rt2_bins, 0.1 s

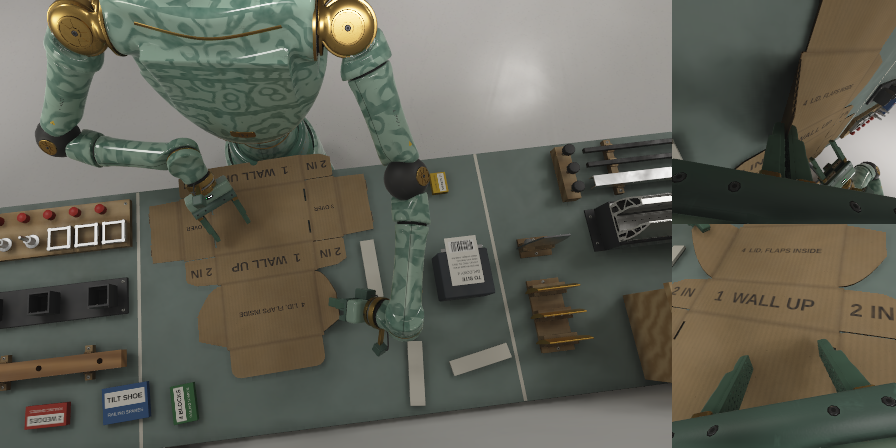R 355 -34 38, 59 41 -70, 57 -82 -1, 75. L 532 231 46, -20 -69 -70, 13 -72 68, 2. Base. Camera 624 240 1160, -25 -1 -97, -3 100 0

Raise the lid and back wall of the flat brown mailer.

0 114 122 125 130 127 136 81 128 128 128 128 128 128 255 128 128 128
